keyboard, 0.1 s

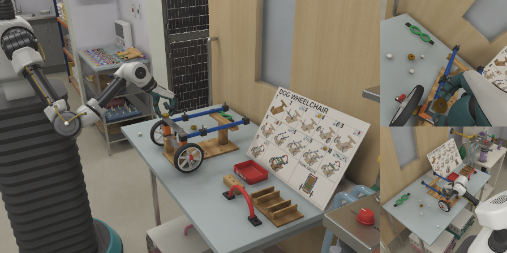R -128 564 1354, 0 100 0, 90 0 43, 28, tips 15 25 124, 24 68 125, 7 68 125, -10 40 66, -22 39 60. Base. Camera 734, -2 42 91, 100 5 0

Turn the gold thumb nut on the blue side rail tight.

> e6 x5 thumb 0 -2 0 index 0 -1 0 middle 0 -1 0
